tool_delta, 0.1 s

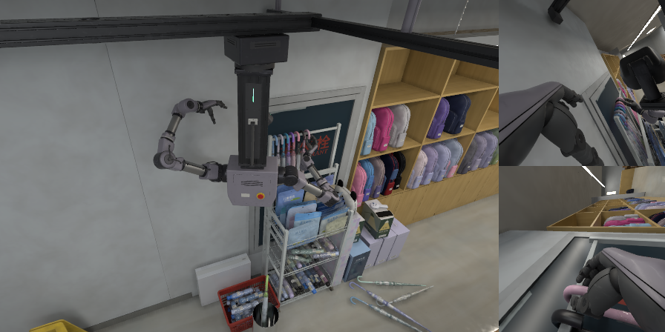R 454 954 1860, -29 -64 71, 93 0 37, 25, tips 15 27 124, 22 67 125, 5 67 125, -13 67 122, -32 68 110. L -173 655 1562, 49 81 31, -50 55 -66, 96, tips 15 12 123, 26 -105 124, 5 -106 125, -16 -106 122, -40 -102 103. Base. Camera 2579, 0 55 84, 100 -1 0

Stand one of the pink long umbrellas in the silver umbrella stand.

R499500502500500500499t500499500i500500500m500500500r500499500l500500500 L500500500 B500500500
